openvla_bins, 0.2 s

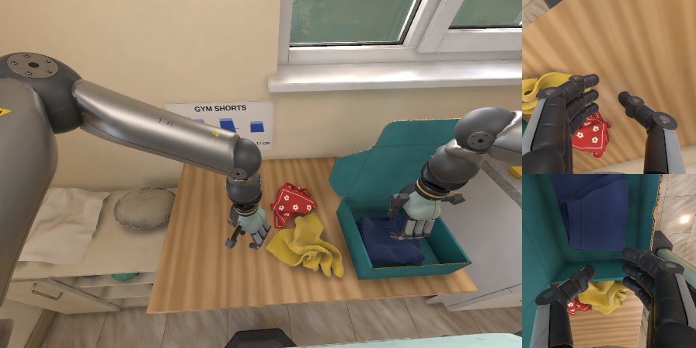R 375 136 588, 1 68 74, 7 73 -67, 36, tips 0 -28 145, 23 26 147, 0 26 147, -23 26 147. L -36 176 626, 0 66 75, -89 -34 30, 26, tips 0 22 144, 23 -22 147, 0 -22 147, -23 -21 147. Base. Camera 715, 0 -66 -75

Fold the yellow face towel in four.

115 126 129 131 128 128 66 128 131 128 128 126 128 128 127 128 128 126 128 142 133 139 128 133 132 54 128 128 128 128 128 128 128 128 128 128 128 128 128 128 128
